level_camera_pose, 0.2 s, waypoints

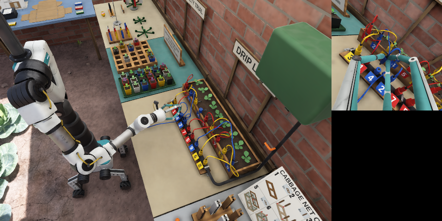R 78 1020 827, 76 26 60, 64 -8 -77, 8, tips 0 -14 199, 5 6 197, -5 7 197. Base. Camera 1156, -1 79 62, 100 1 0
R520755457576526560564492423008t500500500i500500500m500500500 B500500500

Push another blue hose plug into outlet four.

R522762457576524561564491424000t500515495i489490495m510490495
